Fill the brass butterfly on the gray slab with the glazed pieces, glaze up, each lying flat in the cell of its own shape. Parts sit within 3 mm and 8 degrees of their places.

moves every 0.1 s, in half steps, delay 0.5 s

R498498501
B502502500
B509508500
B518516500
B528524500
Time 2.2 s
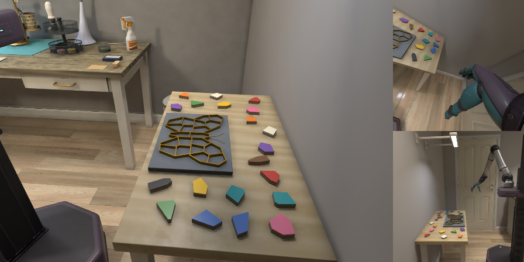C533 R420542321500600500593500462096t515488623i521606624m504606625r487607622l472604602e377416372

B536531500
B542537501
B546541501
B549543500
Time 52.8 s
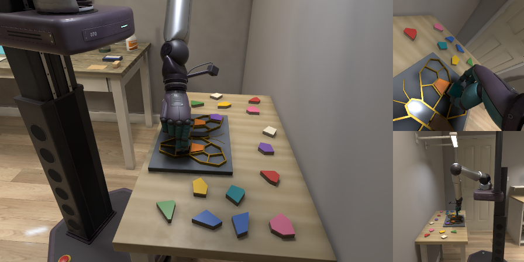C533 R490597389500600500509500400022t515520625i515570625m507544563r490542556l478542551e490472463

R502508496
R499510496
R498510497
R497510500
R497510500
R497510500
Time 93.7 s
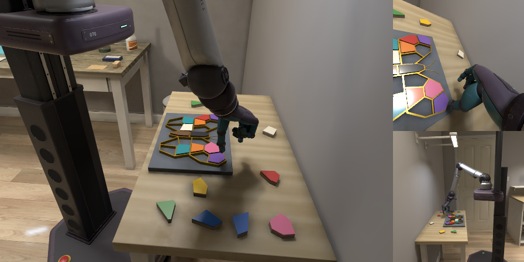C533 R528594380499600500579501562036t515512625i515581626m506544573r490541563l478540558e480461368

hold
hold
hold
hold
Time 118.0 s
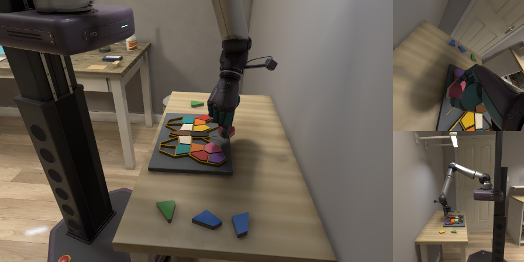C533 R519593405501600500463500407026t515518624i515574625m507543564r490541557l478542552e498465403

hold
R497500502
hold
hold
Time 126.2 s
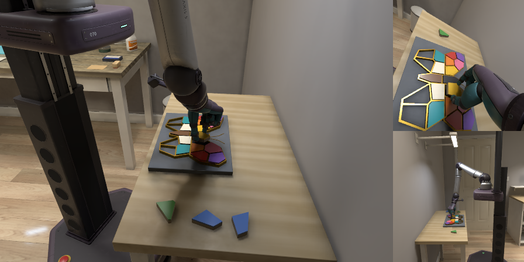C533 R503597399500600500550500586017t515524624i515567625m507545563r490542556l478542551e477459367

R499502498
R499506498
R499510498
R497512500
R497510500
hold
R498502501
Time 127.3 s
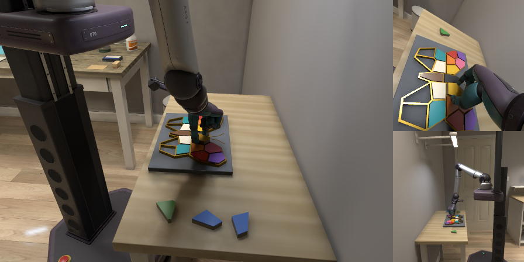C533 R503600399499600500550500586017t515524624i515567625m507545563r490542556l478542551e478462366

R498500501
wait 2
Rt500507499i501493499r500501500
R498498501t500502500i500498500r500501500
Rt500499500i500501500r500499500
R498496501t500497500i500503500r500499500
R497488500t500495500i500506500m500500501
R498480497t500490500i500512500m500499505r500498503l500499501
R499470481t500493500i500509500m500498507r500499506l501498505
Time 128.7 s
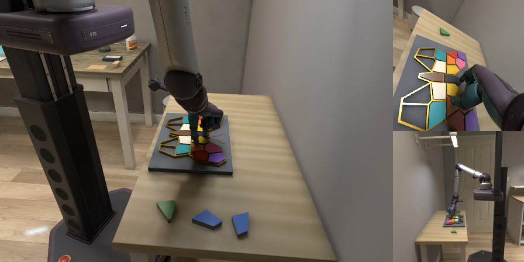C533 R503599399499600500550500586024t515520625i515572626m507545564r490542556l478542551e478460367

R501496353500504500500m500500501r500500502
R501498348r500500502l500500502
R502500347r500500502
R505504348498502501500e490546463
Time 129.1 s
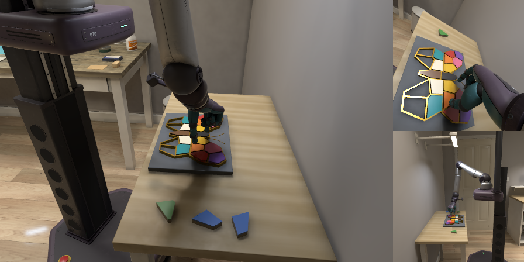C533 R503595394500600500550500586033t515514625i515580626m507543571r490540562l478539555e477456368

R503510349498504501500
R502524360
R502536377
R501540413499502498500
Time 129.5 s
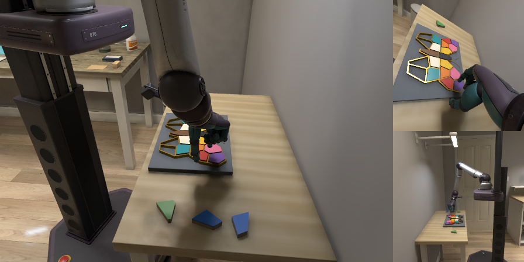C533 R504593371500600501552500586033t515514625i515580626m506543574r490540564l479538558e475458365

R500536446
R499522476
hold
R499502498
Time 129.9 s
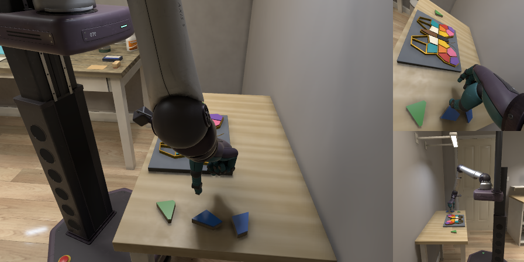C533 R505595346499600500553500585033t515514625i515580626m506543574r490540566l479539559e473467359

hold
hold
R500512503t500505500i500495500
R500524503
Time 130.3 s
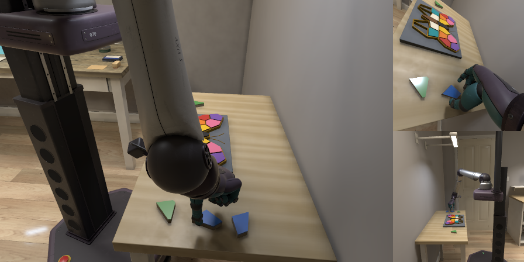C533 R506601334500600500554500584033t515514625i515580626m506543574r490540566l479539559e473477354

R500530503t500505500i500494500
R498524501t500504500i500494500
R498514501t500504500i500494500
Rt500504500i500494500
Rt500505500i500494500
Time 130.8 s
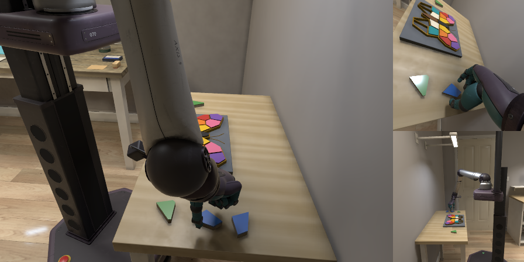C533 R506602334500600500554500584029t515516625i515577626m506543574r490540566l479539559e473479354

Rt500505500i500494500
Rt500505500i501493500
R498496501t500502499i500497499
R498482501t500506498i501493498m500500499r500500499l500501500
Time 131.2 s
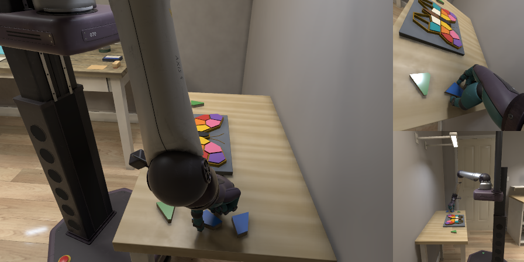C533 R506606334500600500554500584021t515521625i515571626m506543574r490540566l479539559e473482353

R498464504500504500500t501510498i501490497m500500497r500500497l501501498
R496442518500516500500t501510498i501491498e489434508
R490430537500534500500m500500497r500500497l501501497e479408513
R484438566500554500500m500500497r500500497e468394514
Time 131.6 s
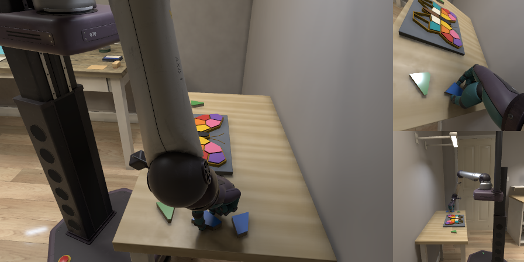C533 R506606334500600500554500584015t515525625i515567626m506543574r490540566l479539559e473482353

R479456593502570499500m500500497l500500498
R474476613502580499500m500500497r500500497l500500498
R470488618500582500500
R470494611501572502500m500500497r500501497l500501498e423460472
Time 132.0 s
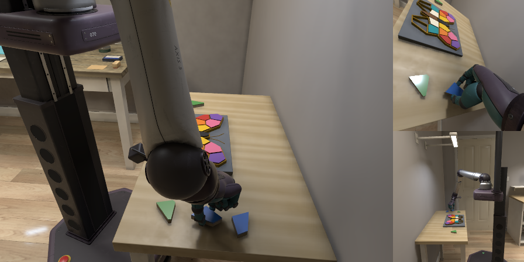C533 R506600335500600500558500582014t515525624i515565626m506543571r490540563l479540557e472473354

R470496598501562502500e439480475
R473498589502554503500m500500497r500501498l500501498e488488501
R476500589501556502500e561490547
R476500597501560502500e617494588
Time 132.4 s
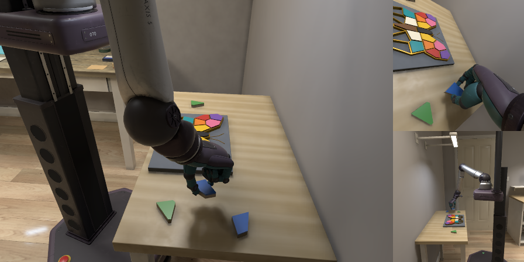C533 R503594350501600500585499553014t515525624i515565626m506543568r490540560l479540554e463458355

R474500601498568501500m500501499r500501499l500501499e638504614
R471498606498576501500e631518618
R467500611497582500500e619534611
R466500616496584501500e605546606
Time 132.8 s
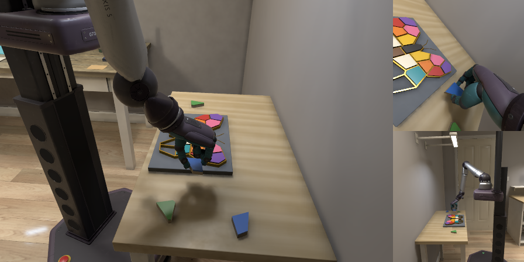C533 R498593366500600501598500520014t515525624i515565626m506543564r490541557l478541552e459455354

R464500620497584502500e594554608
R464500620497584502500
R464500623498584501500
R465502625500586500500
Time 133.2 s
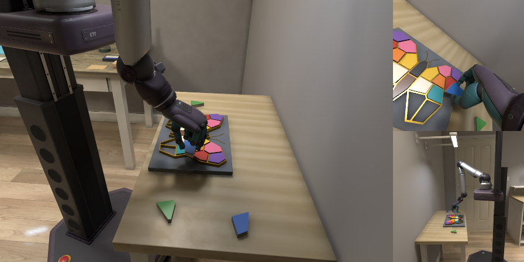C533 R495593381500600502599500488015t515525624i515565626m506544563r490542557l478542551e476455368

R467508624500586500500
R469516614500584500500
R472522594501576502500
R480522567501556502500
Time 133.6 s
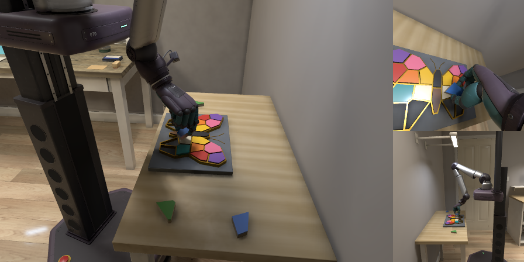C533 R489593402500600501579500439015t515525624i515565626m506544563r490542556l478542551e494465389

R488518538500536500500
R493510518500518500500
hold
hold
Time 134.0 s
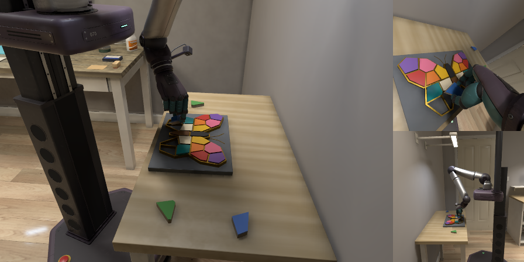C533 R485594420500600500548500412015t515525624i515565626m506544563r490542556l478542551e500474400

hold
hold
hold
R499498498
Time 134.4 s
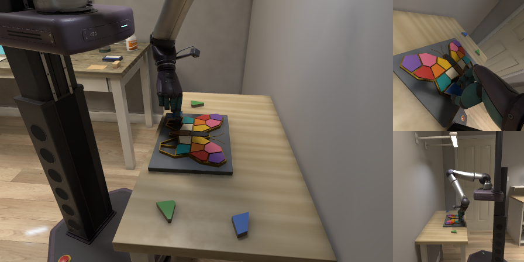C533 R482598429500600500523500403015t515525624i515565626m506544563r490542556l478542551e503482405

R500498497
hold
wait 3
R496502498
R498506497
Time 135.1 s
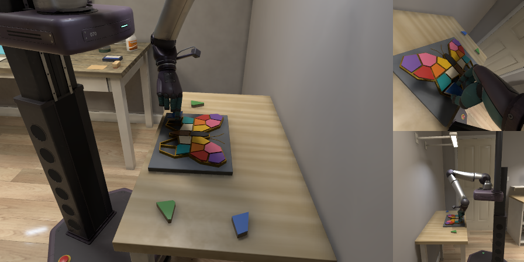C533 R482598429500600500523500403015t515525624i515565626m506544563r490542556l478542551e503481405

R498508497
R499510498
R497510500e502512496
R497510500e500518497
R497510500e502512496
R497510500
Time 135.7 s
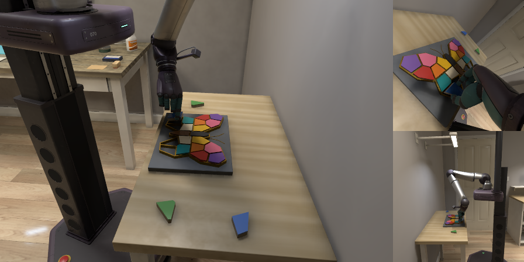C533 R482598428500600500523500403015t515525624i515565626m506544563r490542556l478542551e503482405

hold
R497504500
hold
hold
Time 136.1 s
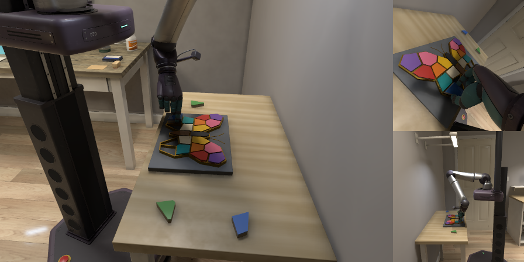C533 R482600428500600500523500403015t515525624i515565626m506544563r490542556l478542551e503484404

hold
R499498498t500505499i501494499
R499496498t500501500i500499500
Rt500498500i500502500
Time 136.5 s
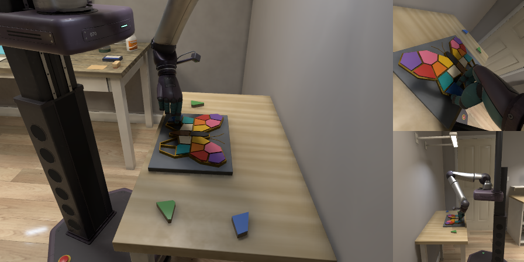C533 R482601428500600500523500403015t515525624i515565626m506544563r490542556l478542551e503485405

R497494500t500496500i500504500
R497486500t500492500i500509500m500500502r500499501l500499501
R496476495500496500500t500489500i500513500m500499506r500500503l500500503
R498466477500484500500t500493500i500509499m500498507r500499504l500499504
R499460451500466500500m500499507r500499507l501498506
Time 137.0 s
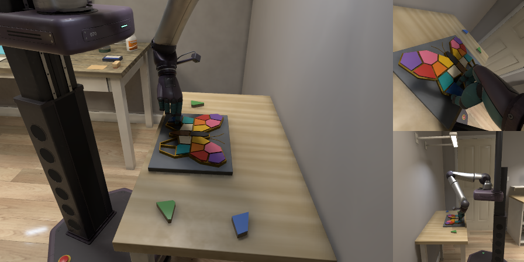C533 R482601428500600500523500403016t515525624i515566626m506544563r490542556l478542551e503485404

R499464411500448500500m500500505
R501474376500432500500m500501504r500499504l500499502e461428427
R499486350500426500500r500500502l500500502e449432403
R496492339500422500500
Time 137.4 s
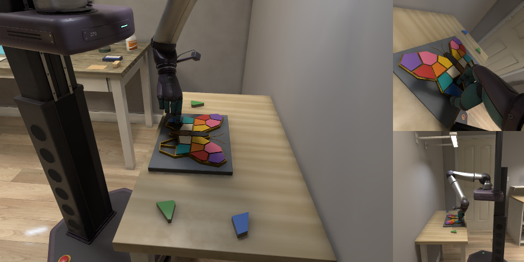C533 R482599428500600500523500403027t515517625i515575626m506544565r490541558l478542552e503483404

R495496338500422500500r500500501
R495496338499422498500l501499501
R495496338499422498500
R494498336500422500500
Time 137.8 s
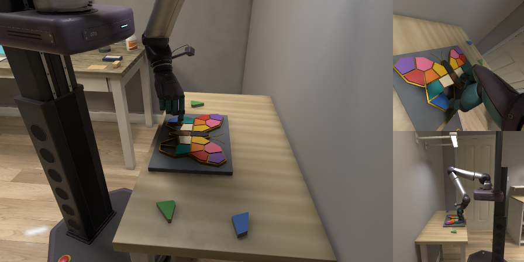C533 R483594413500600500551500414033t515514624i515579625m506543573r490540565l478540558e497470393

R492500337500424500500
R492504340500426500500
R491514345498426501500
R493528354497424500500e432528431
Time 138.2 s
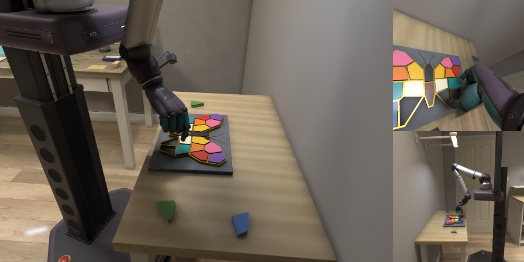C533 R484593387500600500583500444033t515514624i515579625m506544574r490540566l479539560e485461375

R492538377498432501500
R493540416498448501500
R494532455500468503500
R497518482500484500500
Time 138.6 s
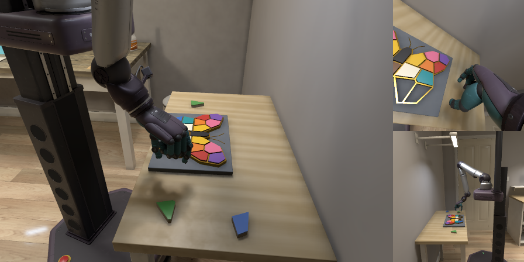C533 R485594364501600501598500479033t515514624i515579625m506544574r490540566l479539560e471456363

hold
hold
hold
hold
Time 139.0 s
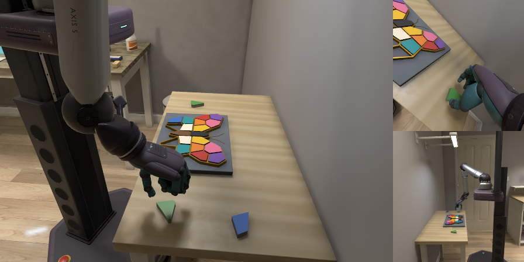C533 R484599343500600500599500517033t515514624i515579625m506544574r490540566l479539560e463462353

hold
R501498504
hold
R501498504
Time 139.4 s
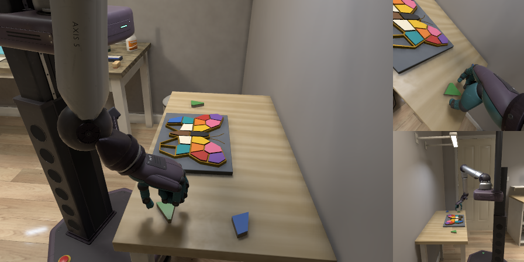C533 R484601340500600500597500523033t515514624i515579625m506544574r490540566l479539560e463465352

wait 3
R500512503t500505500i500495500
R500524503
R500530503t500505500i500495500
R500524500t500504500i500496500
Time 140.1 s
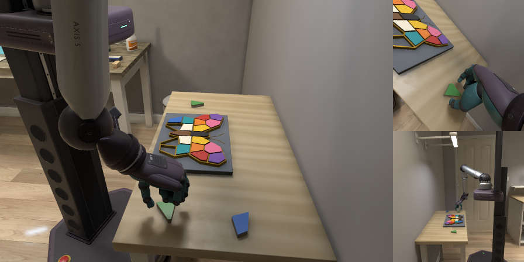C533 R484601341500600500597500523033t515514624i515579625m506544574r490540566l479539560e463465352

R498514501t500504500i500496500
Rt500504500i500496500
Rt500504500i500496500
Rt500504500i500496500
Rt500505500i500496500
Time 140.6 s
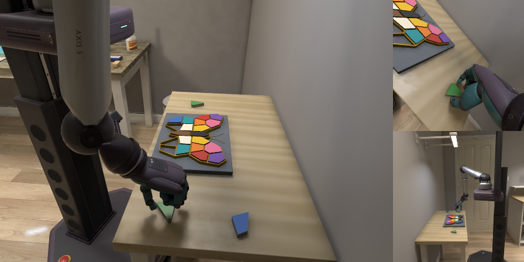C533 R484605341500600500597500523025t515519624i515574625m506544574r490540566l479539560e464468351

R498496501t500505500i500496500
R498482501t500502499i500498499
R498464504500502500500t501504499i501496499m500500498r500501498l500501498
R499442516500516500500m500500497r500500497l500500497
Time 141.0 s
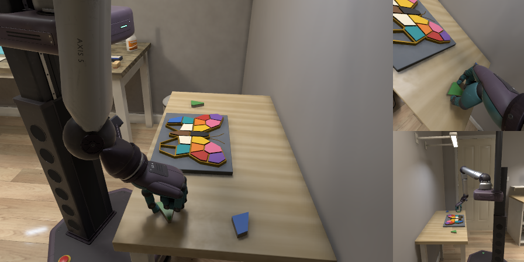C533 R484606341500600500597500523019t515523625i515570625m506544574r490540566l479539560e464469350

R499430533500532500500t500506499i500495499m500500497
R498438558500554500500m500500497r500500497l500500498
R499456583500568500500i500494499m500500497l500501498
R496478602500578500500t500506499m500500497r500501498l500501498
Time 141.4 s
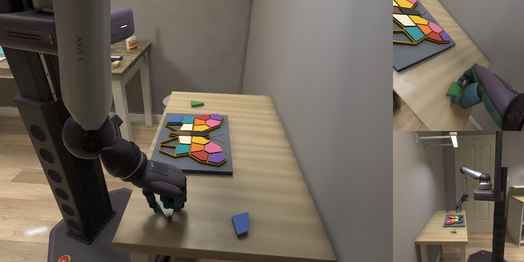C533 R484604341500600500597500523016t515525624i515568625m506544574r490540566l479539559e463467351

R494490611500582500500t501507499i502493499m500500497r499501498l500501498
R491496610501584502500t501508498i502492498m500500497r499500497l500501498
R490500609500584503500t501509498i501491498m500500497r500500497l500501498
R489500607500584503500m500500497r500501497l500501498
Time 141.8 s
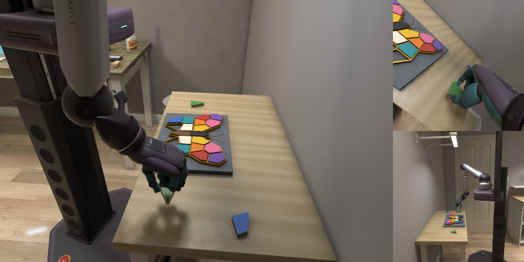C533 R484595346500600500600500504015t515526624i515568625m507544570r491540562l479539557e462458354

R489500607498584501500m500501498l500501498
R489502610498584501500
R490506609498584501500m500501499r500501499l500500499
R490514601498582501500
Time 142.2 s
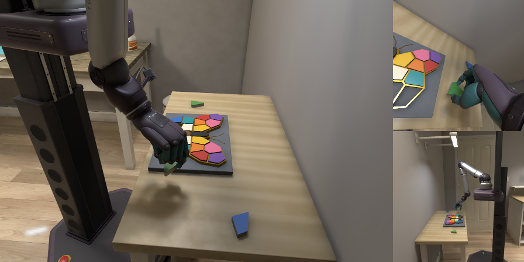C533 R484593364501600501591500459015t515526624i516568625m507544566r490541559l478541554e469455362

R492520590498578501500
R494522566500562500500
R496520542501542502500
R495514521501522502500
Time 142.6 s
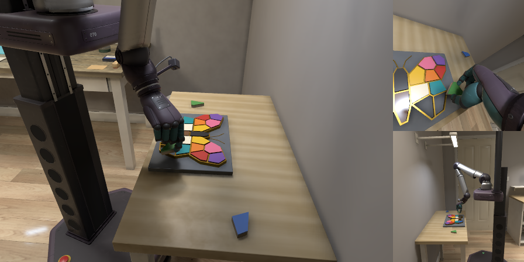C533 R483593382501600501563500422015t515526624i515567625m507545564r490542557l478542552e484460375

hold
hold
hold
hold
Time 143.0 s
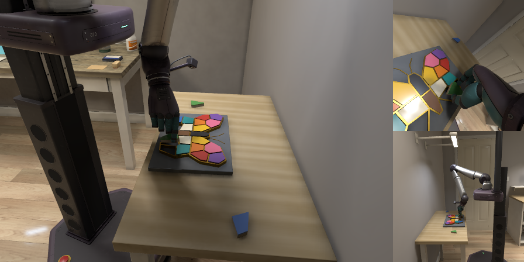C533 R482597396500600500524500403015t515526624i515567625m507545563r490542556l478542551e495469388

hold
hold
R499500496
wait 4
R497500500
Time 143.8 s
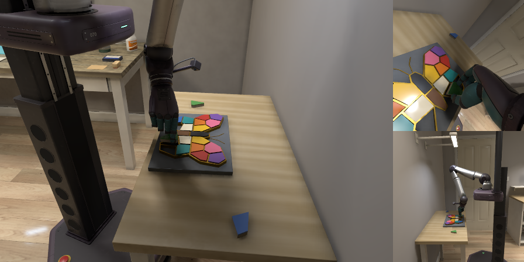C533 R481598398500600500520500402015t515526624i515567625m507545563r490542556l478542551e495470388

R498504501
R498508501
R498510501
R497510500
R499510498
R499510498
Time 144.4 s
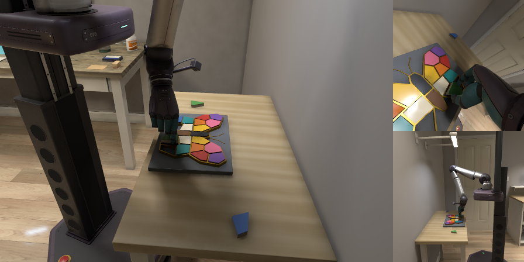C533 R482598397500600500520500402015t515526624i515567625m507545563r490542556l478542551e495470388

R500510500
R498508501
hold
hold
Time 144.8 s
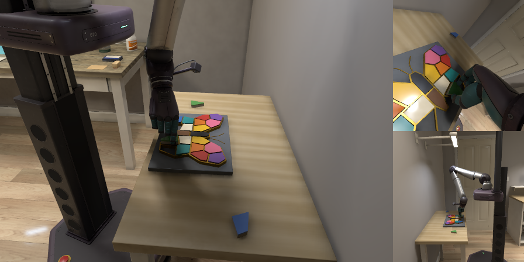C533 R482600397500600500520500402015t515526624i515567625m507545563r490542556l478542551e496472388

hold
hold
Rt500505499i501496499
R497498500t500499500i500499500
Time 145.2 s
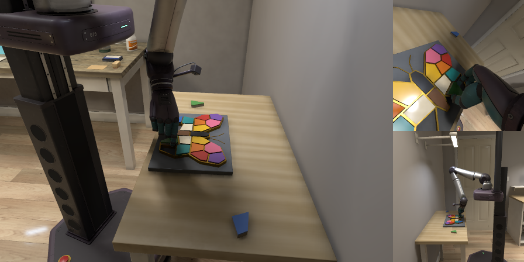C533 R482601397500600500520500402015t515526624i515567625m507545563r490542556l478542551e496473388

R497496500t500498500i500502500
R497494500t500496500i500504500
R497486500t500490500i500511500m500499503r500499502l500500501
R498478497500498500500t500484500i500516500m500499506r500499504l500500503
R503466490500484500500t500487500l500499504
R509460481500466500500m500500506r500499506l501498506
R516464468500446500500m500500505r500499505l501498503
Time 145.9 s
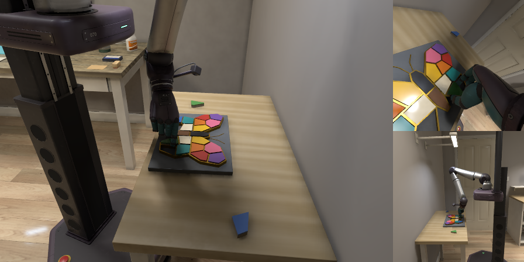C533 R482601397500600500520500402019t515523624i515569625m507545563r490542556l478542551e496473388

R524474455499430498500r500499505l501499503
R530484446499422498500m500500502r500500502
R534492441500418500500r500500501l500500502e459468448
R534496438502416499500m500500501e452470438
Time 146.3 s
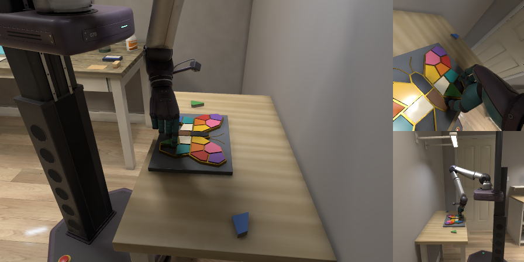C533 R482597397500600500525500403040t515509625i515584625m507544569r490541560l478541555e495470388

R533498436502416499500e446472433
R531498438502416499500e439474433
R532498439500416500500e433474432
R533498436499416498500e428478429
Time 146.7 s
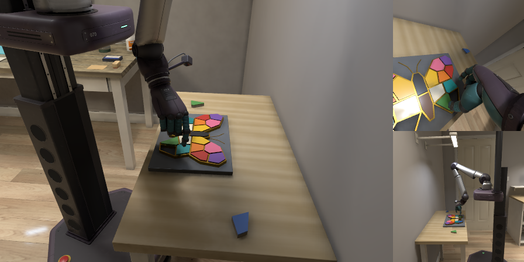C533 R487593390500600500559500419042t515508624i515585625m507544573r490540565l479539559e491462386

R533498436499416498500
R531498438499418498500
R529498442500422500500
R529498442500424500500e454506457
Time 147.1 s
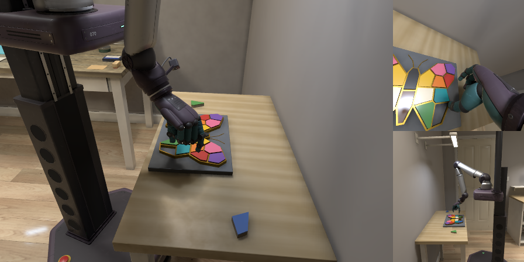C533 R493593380500600501590501455042t515508624i515585625m507544574r490540566l478539559e483457376

R530500439500426500500e490514483
R531500440500424500500e524522505
R532500442500420500500
R532500442500416500500
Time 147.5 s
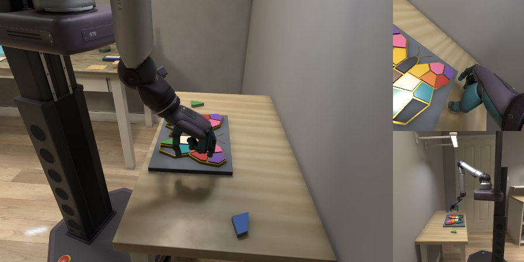C533 R499593370500600500600500501042t515508624i515585625m507544574r490540566l478539560e472454365

R531500440500416503500
R529500442500416503500
R531500440500416503500
R531500440500416503500
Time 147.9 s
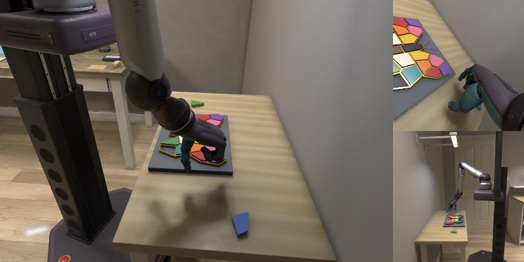C533 R505593359501600500588499547042t515508624i515585625m507544574r490540566l478539560e469457361

R532498439498416501500
R533500441500416500500
R535504440500416500500
R534516441500418500500
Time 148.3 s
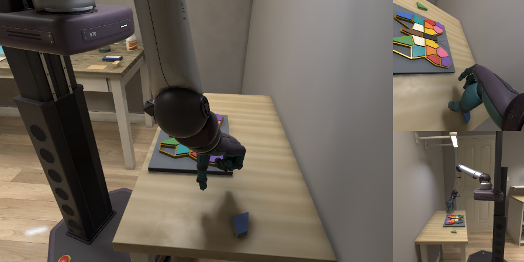C533 R511593349501600500556500583042t515508624i515585625m507544574r490540566l478539560e477466363

R531530445498420501500
R524540458498430501500e510656510
R516540474498450501500
R510530490500470500500
